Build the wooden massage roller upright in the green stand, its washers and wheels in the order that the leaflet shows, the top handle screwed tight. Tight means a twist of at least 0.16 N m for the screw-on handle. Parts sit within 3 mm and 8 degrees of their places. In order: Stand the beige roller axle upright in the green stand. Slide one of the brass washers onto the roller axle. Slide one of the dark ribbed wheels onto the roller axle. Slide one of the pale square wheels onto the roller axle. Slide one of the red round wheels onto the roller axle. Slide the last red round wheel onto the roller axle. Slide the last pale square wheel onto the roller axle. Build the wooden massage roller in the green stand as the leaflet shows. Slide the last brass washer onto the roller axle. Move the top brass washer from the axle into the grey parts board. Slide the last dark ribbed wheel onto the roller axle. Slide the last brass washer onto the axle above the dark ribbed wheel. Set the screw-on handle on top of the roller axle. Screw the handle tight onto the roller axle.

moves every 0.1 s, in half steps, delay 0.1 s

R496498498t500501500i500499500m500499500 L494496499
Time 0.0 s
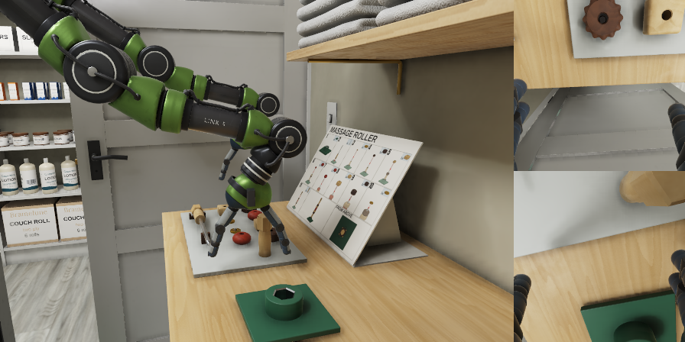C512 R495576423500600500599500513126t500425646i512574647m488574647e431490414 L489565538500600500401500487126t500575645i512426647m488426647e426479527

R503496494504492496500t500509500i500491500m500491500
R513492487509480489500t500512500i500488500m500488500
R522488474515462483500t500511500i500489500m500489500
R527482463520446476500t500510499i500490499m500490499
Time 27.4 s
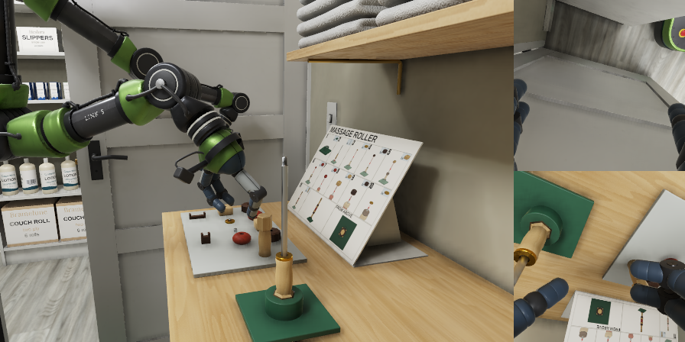C512 R490549407523594525430499571052t500465632i512534634m488534633e382516416 L465565581500600500411500454126t500575645i512426647m488426647e411478549

R460486655504494501500
R468494657504494501500
R477504660506494502500
R487510662506494502500
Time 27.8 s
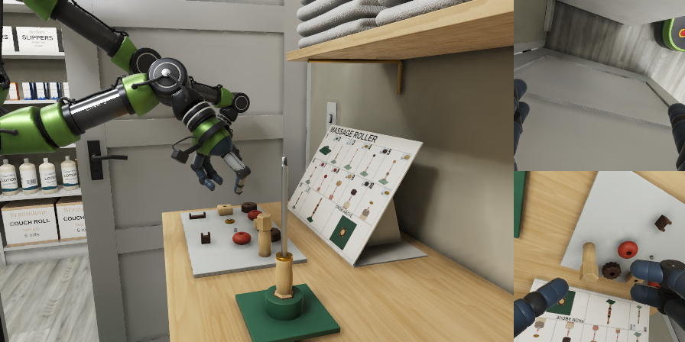C512 R483547434522594526427498569052t500465632i512534634m488534633e377515409 L465565581500600500411500454126t500575645i512426647m488426647e411478549

R497520663506494502500
R506526661
R510530660504494501500
R512532661504494501500
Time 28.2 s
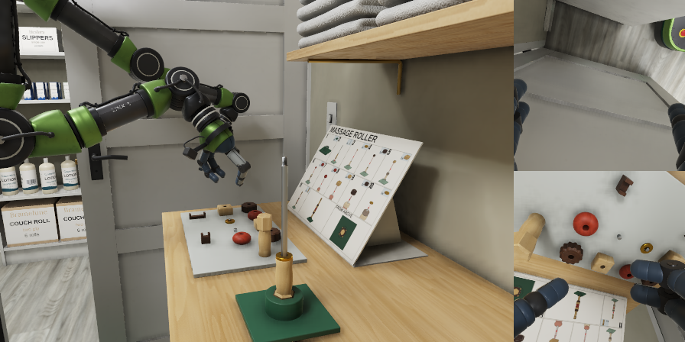C512 R483551462521594529426496567052t500465632i512534634m488534633e387516408 L466565581500600500411500454126t500575645i512426647m488426647e411478549

R513532659505494503500
R513534657
R515534649504496501500
R514538639504496501500
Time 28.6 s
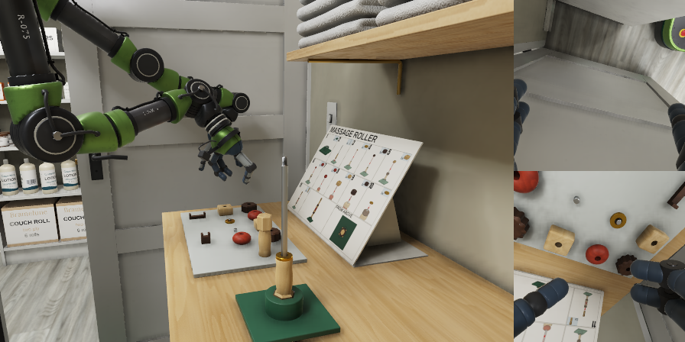C512 R486557489518593531424494564052t500465632i512534634m488534633e401516419 L466565581500600500411500454126t500575645i512426647m488426647e411478549

R515548620504496501500
R515560597
R514566570
R511560544502498501500
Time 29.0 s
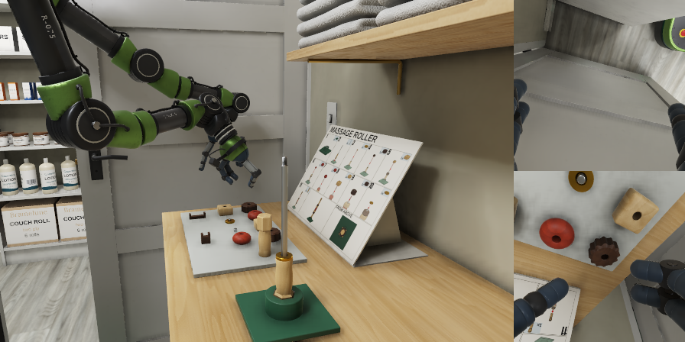C512 R488566510517593532423493563052t500465632i512534634m488534633e411513433 L466565581500600500411500454126t500575645i512426647m488426647e410479549

R506540522
hold
R500504500
hold
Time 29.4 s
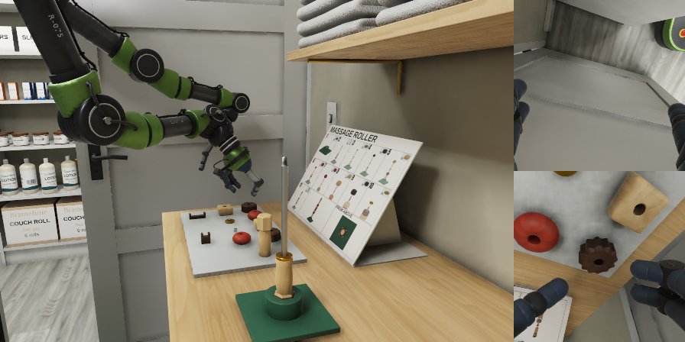C512 R490573515517593533422492562052t500465632i512534634m488534633e414512438 L466565581500600500411500454126t500575645i512426647m488426647e410479549

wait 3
R501498498
R501498496
hold
hold
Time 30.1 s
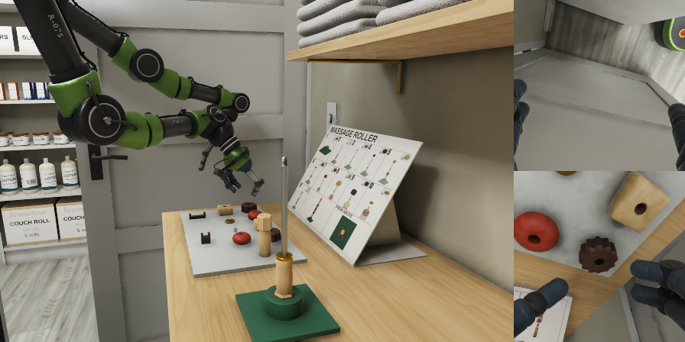C512 R490573514517593533422492562052t500465632i512534634m488534633e414512438 L466565581500600500411500454126t500575645i512426647m488426647e410479549

hold
R503520505
R505540512
R509558519
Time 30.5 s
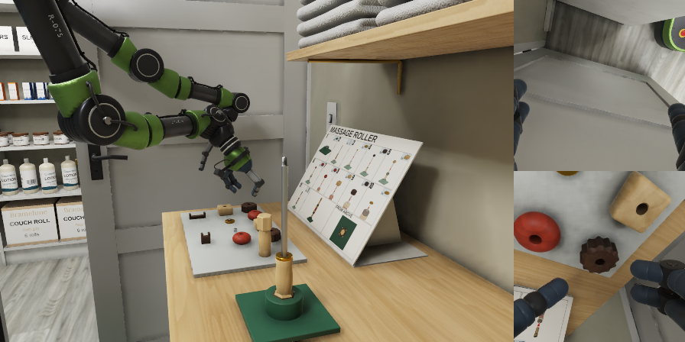C512 R490574514517593533422492562052t500465632i512534634m488534633e415511438 L466565581500600500411500454126t500575645i512426647m488426647e410479549

R511562522
R509556519
R506546516
R504526509
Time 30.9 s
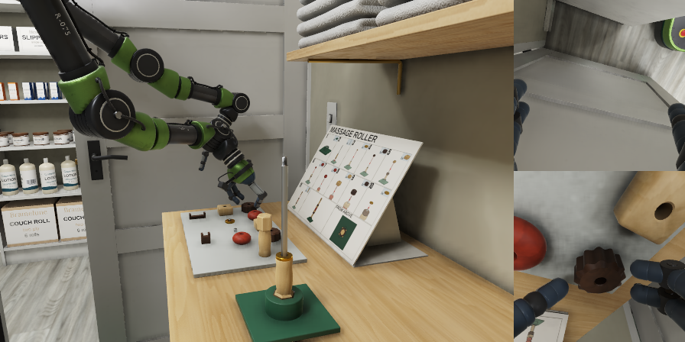C512 R492584518517593533422492562052t500465632i512534634m488534633e418509444 L466565581500600500411500454126t500575645i512426647m488426647e410479549

hold
hold
hold
hold
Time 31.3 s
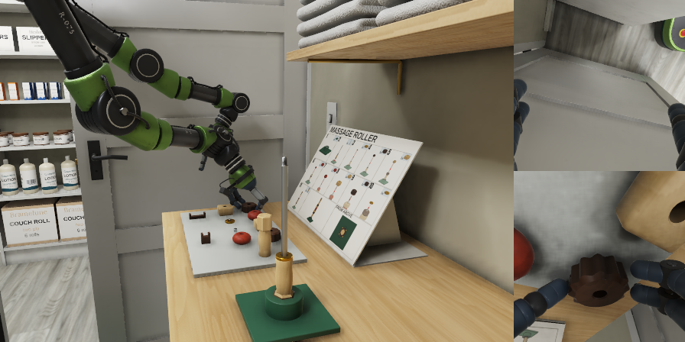C512 R493587520517593533422492562051t500465632i512534634m488534633e420508446 L466565581500600500411500454126t500575645i512426647m488426647e410479549

R499502498t500504498i500496497m500496498
R499504498t500505498i500495497m500495498
hold
Rt500503499i500497499m500497499
Rt500501500i500499500m500494500
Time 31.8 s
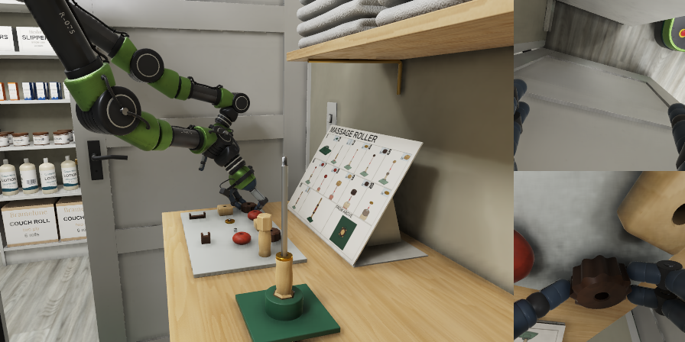C512 R493588520517593533422492562044t500469630i512530631m488530631e420508446 L466565581500600500411500454126t500575645i512426647m488426647e410479549

Rt500502499i500499499m500498499
Rt500505498i500497499m500498499
R499498498t500507497i500495498m500497498
R499484498
R499466498m500496499
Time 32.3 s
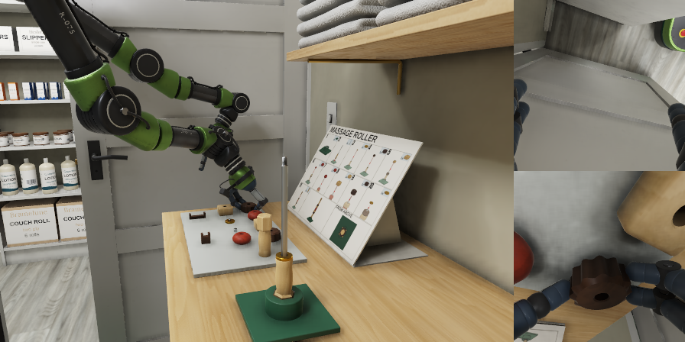C512 R493588520517593533422492562042t500470629i512529630m488529631e420508446 L466565581500600500411500454126t500575645i512426647m488426647e410479549

R499440496
R501418488
R506404456
R510400418
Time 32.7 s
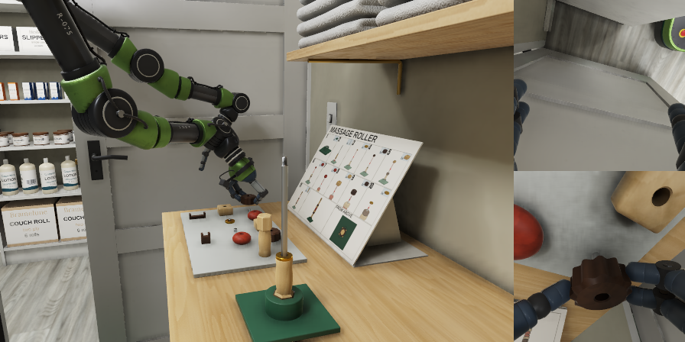C512 R493580519517593533422492562041t500471629i512529630m488529631e418509443 L466565581500600500411500454126t500575645i512426647m488426647e410479549

R514406386
R515412367
R517418360
R518420358
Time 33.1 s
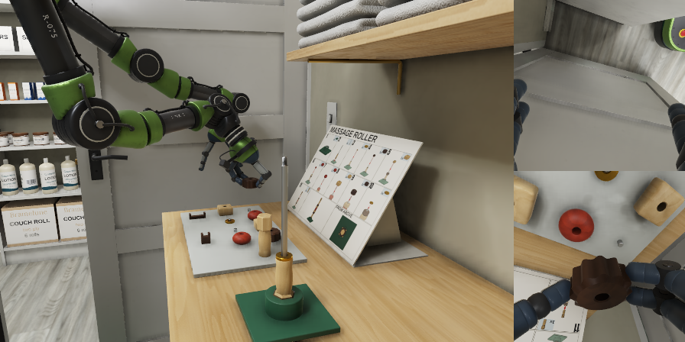C512 R495563502517593533422492562041t500471629i512529630m488529631e413513431 L466565581500600500411500454126t500575645i512426647m488426647e410479549

R518422358
R517422360
R517420360
R519420360
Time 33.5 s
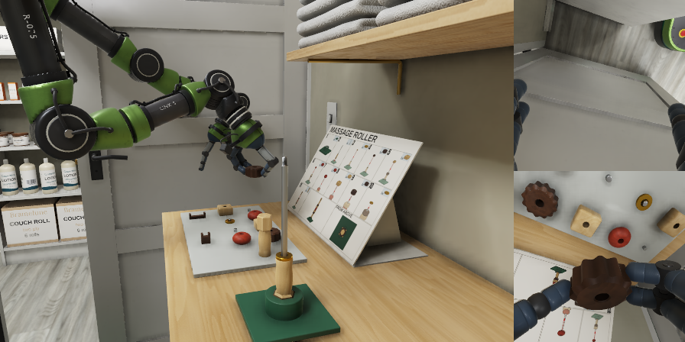C512 R499549478517593534422492562041t500471629i512529630m488529631e406516421 L466565581500600500411500454126t500575645i512426647m488426647e410479549

R517420360
R517420360
R517420360
R519422362
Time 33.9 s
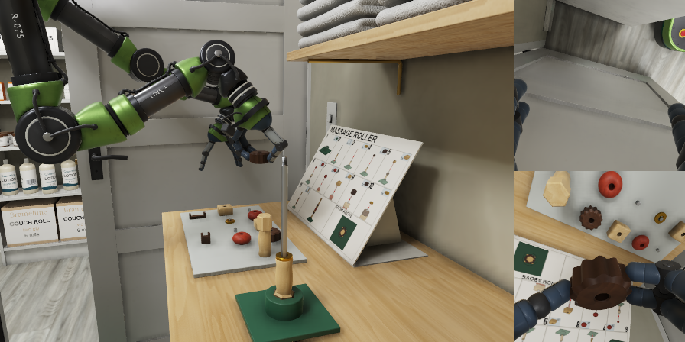C512 R502536454517593534422492562041t500471629i512529630m488529631e404516417 L466565581500600500411500454126t500575645i512426647m488426647e410478549

R518426364
R517430370
R515440376
R514452381
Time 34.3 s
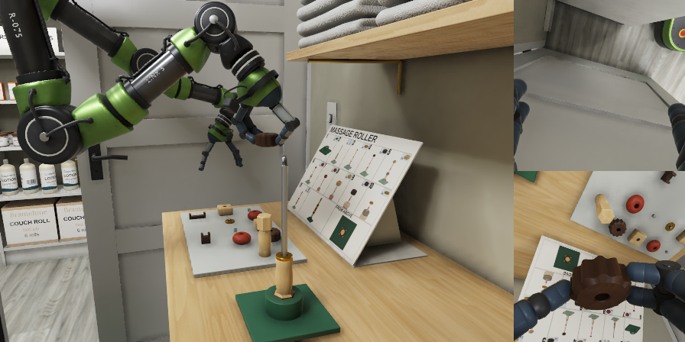C512 R505523430517593534422492562041t500471629i512529630m488529631e409516415 L466565581500600500411500454126t500575645i512426647m488426647e410478549

R513466383
R514476388
R513486390
R512494394
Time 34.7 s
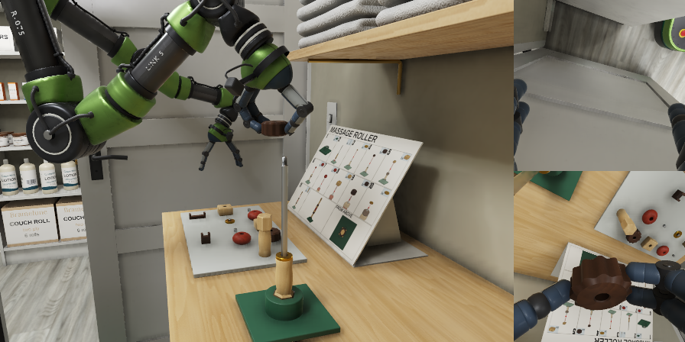C512 R508516409517593534422492562041t500471629i512529630m488529631e416514411 L466565581500600500411500454126t500575645i512426647m488426647e410478549

R509500405
R506504423
R502502453
R500500477
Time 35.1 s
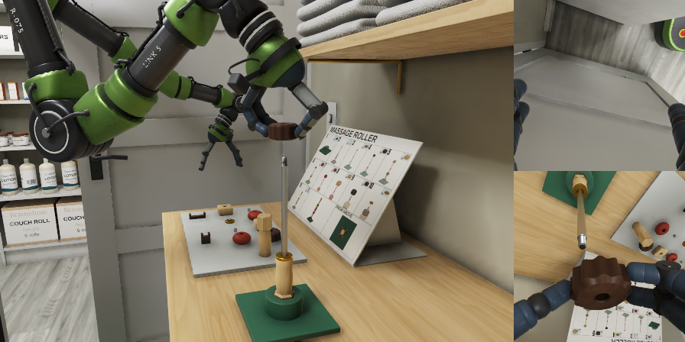C512 R511516392517593534422491562041t500471629i512529630m488529631e421513406 L466565581500600500411500454126t500575645i512426647m488426647e410478549

hold
Rt500505499m500495498
R498498501
hold
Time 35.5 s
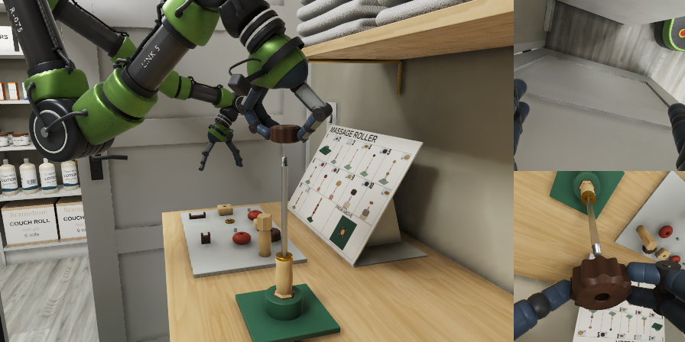C512 R511516389517593533422492562041t500471629i512529630m488529630e421513405 L466565581500600500411500454126t500575645i512426647m488426647e411478549

hold
R498498501
R495498503
hold
hold
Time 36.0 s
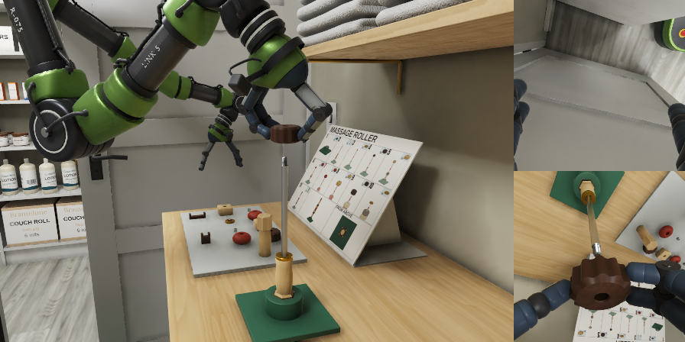C512 R511516390517593533422492562041t500470629i512529630m488528630e421513405 L466565581500600500411500454126t500575645i512426647m488426647e411478549

hold
hold
R498508499498498501500
R498518499495496503500
R498528501
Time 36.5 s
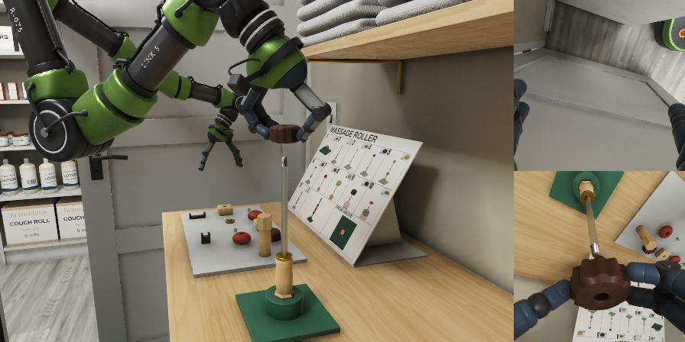C512 R511516390517593533422492562041t500470629i512529630m488528630e421513405 L466565581500600500411500454126t500575645i512426647m488426647e411478549

R498534501
R496536501
R496538499
R496544499
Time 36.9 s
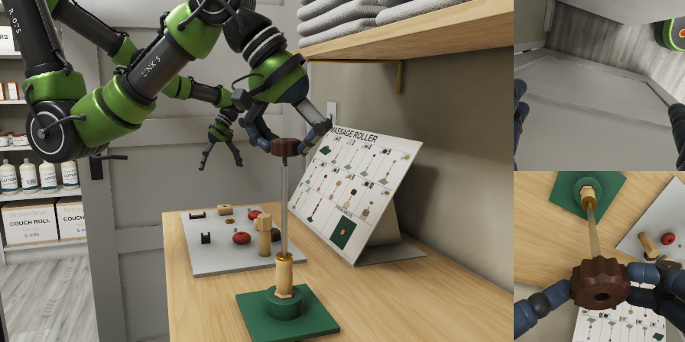C512 R511522390515594531421492561041t500470629i512529630m488528630e419514406 L466565581500600500411500454126t500575645i512426647m488426647e411478549

R498550499
R498560501501500498500
R498570501
R496576501
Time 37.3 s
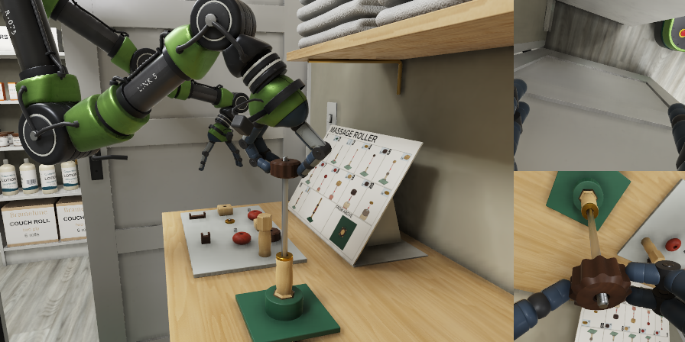C512 R511531390515594532421492561041t500470629i512529630m488528630e415515407 L466565581500600500411500454126t500575645i512426647m488426647e410478549

R496580499501500498500
R496582499
R498586499501500498500
R498584499
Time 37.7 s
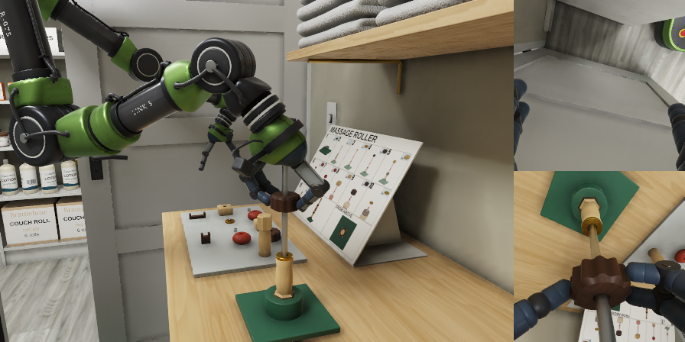C512 R511545390515593532421492561041t500470629i512529630m488528630e409516409 L466565581500600500411500454126t500575645i512426647m488426647e411478549

R498580499
R496566501
R496550501
R498526501
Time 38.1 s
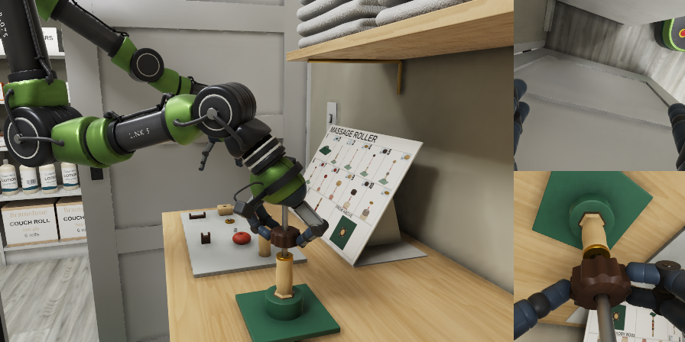C512 R511559390516593532421492561041t500470629i512529630m488528630e407516410 L466565581500600500411500454126t500575645i512426647m488426647e411478549

R498510499
hold
hold
hold
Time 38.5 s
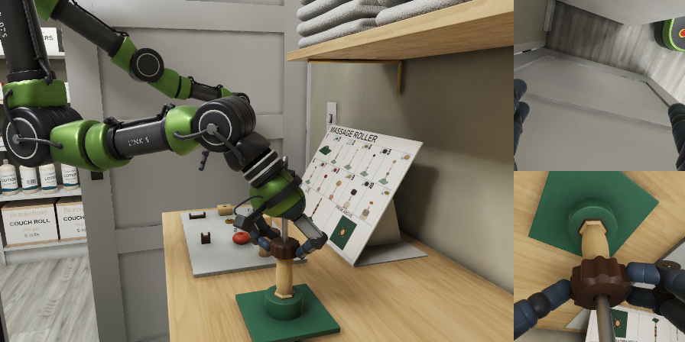C512 R511563390516593532421493561041t500470629i512529630m488528630e406516410 L466565581500600500411500454126t500575645i512426647m488426647e411478549

Rt500503499i500498499m500498499
R498496501t500499500i500499500m500499500
Rt500498500i500501500m500501500
R497492497t500497500i500503501m500503500
R486482484t500497502i500504503m500504502
R470470471t500496505i500506506m500506505
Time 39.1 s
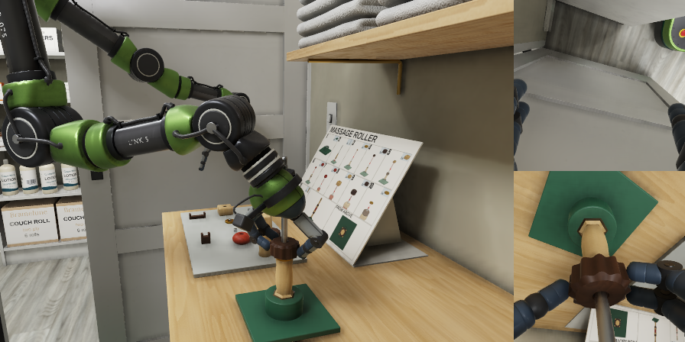C512 R511562390516593532421493561046t500467629i512531631m488530630e406516410 L466565581500600500411500454126t500575645i512426647m488426647e411478549

R449456467500502500500i500504504
R432448482500506500500t500498503
R428450530500510500500
R429458586499516498500
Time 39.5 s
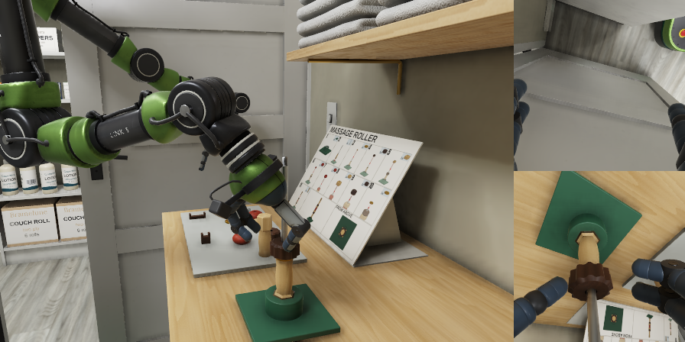C512 R502555385517593532422493563055t500464634i512536635m488535635e402516411 L466565580500600500411500454126t500575645i512426647m488426647e411478549

R432468629499520498500
R434472646499520498500
R436474651501520498500
R440478652501522498500
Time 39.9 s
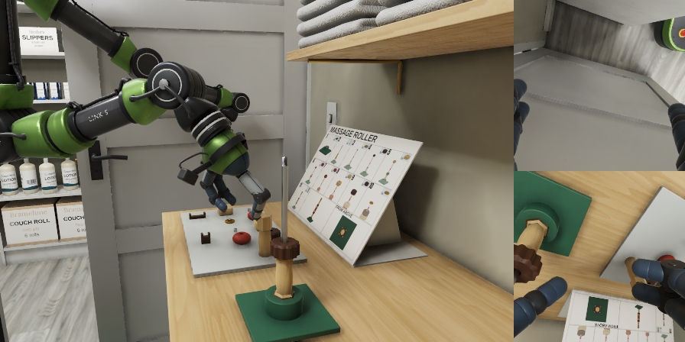C512 R491549407522593528430495571055t500463634i512536635m488536635e385516416 L465565581500600500411500454126t500575645i512426647m488426647e411478549

R444488653501522498500
R448494654501522498500
R452502655501522498500
R455510658500522500500
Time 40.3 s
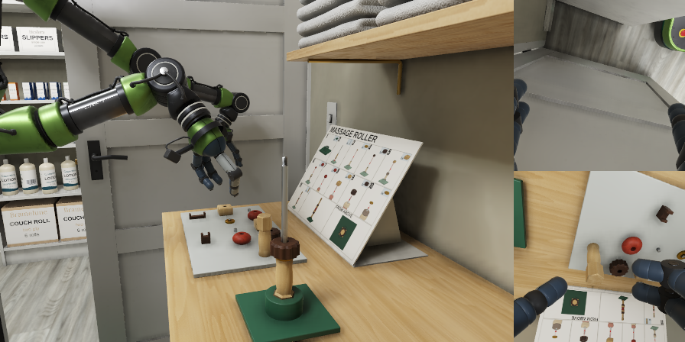C512 R481547433527593524440497580055t500463634i512536635m488536635e376514408 L465565581500600500411500454126t500575645i512426647m488426647e411478549

R459518659500520500500
R462524662500520500500
R464530662500520500500
R465532660500520500500
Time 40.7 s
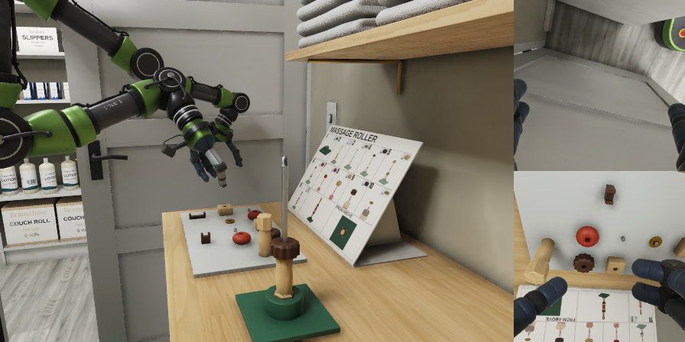C512 R475550461531593519451498587055t500463634i512536635m488536635e386516405 L466565581500600500411500454126t500575645i512426647m488426647e411478549

R465534660502518499500
R465534658505516497500
R468534655507512496500
R471536645507510496500
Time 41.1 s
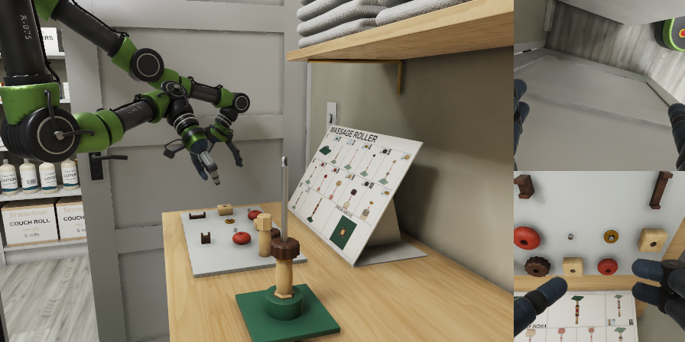C512 R469556488535592516461498592055t500463634i512536635m488536635e399516419 L466565581500600500411500454126t500575645i512426647m488426647e411478549

R483550624504512499500
R496562598499514504500
R509568567495516505500
R516562540492512506500
